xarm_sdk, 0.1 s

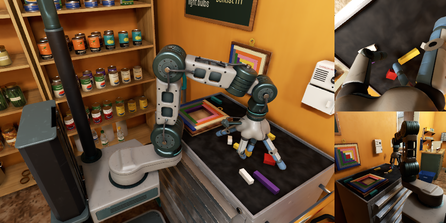R 470 -192 1021, 2 2 -100, 94 33 2, 28, tips 0 -24 158, 124 0 138, 0 24 158, -124 0 138. Base. Camera -34 -585 1567, 35 77 -54, 90 -43 -2
arm.set_servo_cartesian([469.8, -191.8, 1021.3, 178.7, -0.5, 109.1])
arm.set_gripper_position(149)
arm.move_thumb(0.0, -23.5, 157.7)
arm.move_index(123.9, 0.0, 138.2)
arm.move_middle(0.0, 23.5, 157.6)
arm.move_ring(-123.7, 0.0, 138.4)
base.move(0.0, 0.0, 0.0)

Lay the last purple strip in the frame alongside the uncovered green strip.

arm.set_servo_cartesian([467.7, -254.9, 1016.3, 179.6, -0.2, 98.6])
arm.move_thumb(0.0, -23.7, 157.9)
arm.move_index(124.1, 0.0, 138.6)
arm.move_middle(0.0, 23.9, 157.7)
arm.move_ring(-123.2, 0.0, 138.5)
